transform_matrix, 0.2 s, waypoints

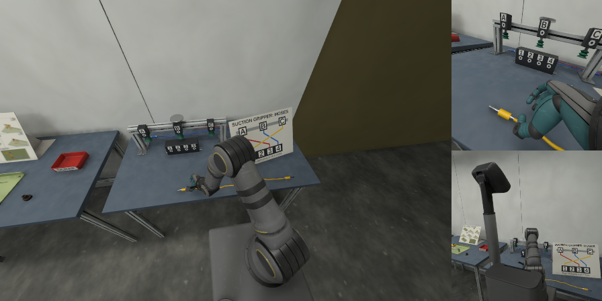R 440 279 46, 1 56 -83, 100 -2 -1, 14, tips 14 21 90, 14 58 92, 5 37 62. Base. Head -9 49. Camera 17 148 783, 65 -10 -75, -15 -99 0
matrix: 0.019 1.000 0.006 0.440 0.830 -0.019 0.558 0.279 0.558 -0.005 -0.830 0.046; gripper: 0.014; thumb: 0.014 0.021 0.090; index: 0.014 0.058 0.092; middle: 0.005 0.037 0.062
base: 0.000 0.000 0.000
head: -0.150 0.850

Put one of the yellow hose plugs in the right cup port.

matrix: 0.019 1.000 0.008 0.440 0.830 -0.020 0.558 0.279 0.558 -0.004 -0.830 0.040; gripper: 0.015; thumb: 0.014 0.020 0.091; index: 0.014 0.059 0.092
